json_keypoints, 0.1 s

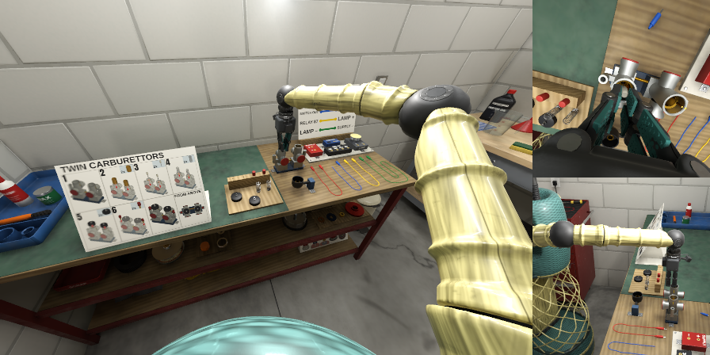R 921 -38 153, 0 0 -100, 33 -94 0, 11. Camera 136 4 591, 77 4 -63, 6 -100 0
{"arm": {"points": [920.4, -38.0, 272.7, 915.7, -23.2, 152.7, 925.8, -52.3, 152.7]}}

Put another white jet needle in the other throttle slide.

{"arm": {"points": [920.3, -37.9, 270.7, 916.3, -24.3, 150.7, 925.6, -50.9, 150.7]}}
